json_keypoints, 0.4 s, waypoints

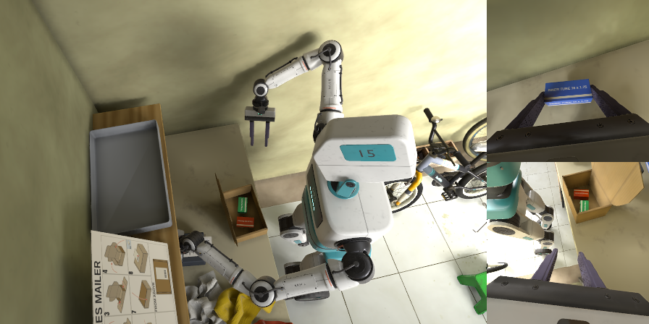R 282 -370 925, 2 50 -87, 98 -18 -8, 52. L 747 76 841, 69 -5 -72, -7 -100 0, 110. Base. Camera 439 420 2235, -5 -47 -88, -100 7 2
{"right": {"points": [280.0, -430.0, 1029.1, 247.3, -363.6, 928.1, 317.4, -376.7, 922.1]}, "left": {"points": [663.7, 81.6, 927.0, 742.3, 10.9, 840.8, 751.2, 140.4, 840.5]}, "base": [0.0, 0.0, 0.000]}

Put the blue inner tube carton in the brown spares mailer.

{"right": {"points": [279.8, -429.9, 1029.3, 247.2, -363.5, 928.3, 317.2, -376.6, 922.4]}, "left": {"points": [558.3, 174.0, 999.0, 636.8, 104.1, 912.7, 645.5, 231.9, 912.2]}}
